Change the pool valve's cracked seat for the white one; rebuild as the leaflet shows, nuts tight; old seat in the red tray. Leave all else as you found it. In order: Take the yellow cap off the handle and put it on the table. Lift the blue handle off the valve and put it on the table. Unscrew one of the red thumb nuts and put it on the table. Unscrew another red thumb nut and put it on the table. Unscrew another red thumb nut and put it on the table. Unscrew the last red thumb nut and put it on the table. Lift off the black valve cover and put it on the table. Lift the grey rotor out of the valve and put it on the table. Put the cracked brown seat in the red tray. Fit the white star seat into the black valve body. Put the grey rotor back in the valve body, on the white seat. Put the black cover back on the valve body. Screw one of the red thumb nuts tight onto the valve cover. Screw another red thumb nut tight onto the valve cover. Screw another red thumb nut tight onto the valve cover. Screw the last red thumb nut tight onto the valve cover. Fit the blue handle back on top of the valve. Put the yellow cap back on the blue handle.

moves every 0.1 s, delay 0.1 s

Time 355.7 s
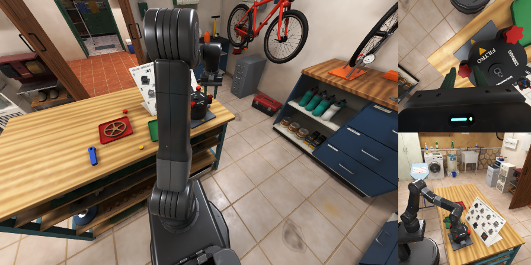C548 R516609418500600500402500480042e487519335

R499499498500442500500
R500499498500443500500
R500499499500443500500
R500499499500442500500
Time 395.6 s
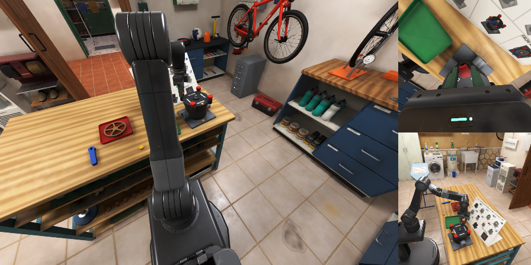C548 R475609425500600500537500593030e472520338

R500500499500554500512
R500500499500534500500
hold
hold
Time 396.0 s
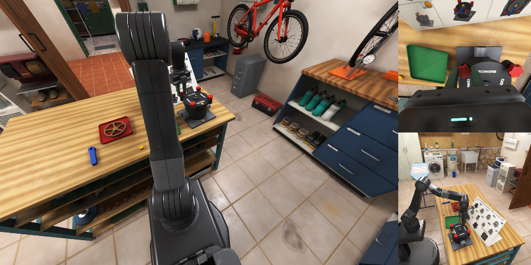C548 R475609426500600500578500562042e472520338

hold
hold
R500499499501476500500
R500499499501452500500
R500499499500443500500
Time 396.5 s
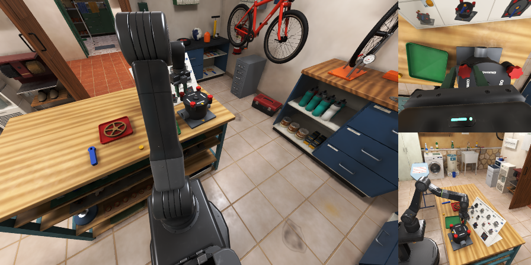C548 R475609425500600500561500579042e472520338

R500499499500442499500
R500499499500442500500
R500499498500442500500
R500499499500443500500
